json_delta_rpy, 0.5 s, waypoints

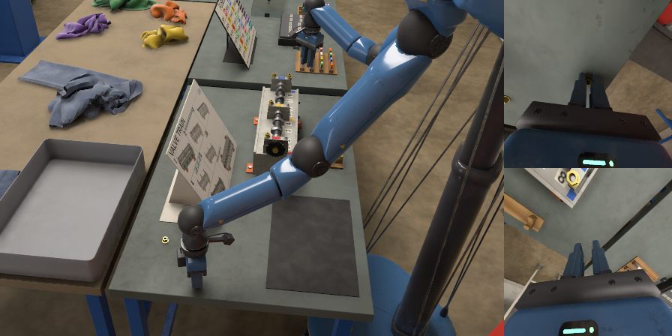R 572 -348 208, 1 0 -100, 97 -26 1, 19. L 420 612 13, 0 0 -100, -64 77 0, 12. Base. Camera -83 1254 1057, 37 -68 -63, -86 -51 4

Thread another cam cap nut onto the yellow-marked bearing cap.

{"right": {"position": {"x": 0.0, "y": -0.1, "z": 0.0}}, "left": {"position": {"x": 9.9, "y": -72.7, "z": 49.5}, "rotation": {"roll": -0.1, "pitch": 0.0, "yaw": 10.3}, "grip": 0.08}, "base": {"forward": 0.0, "left": -0.1, "turn_left": 0.0}}
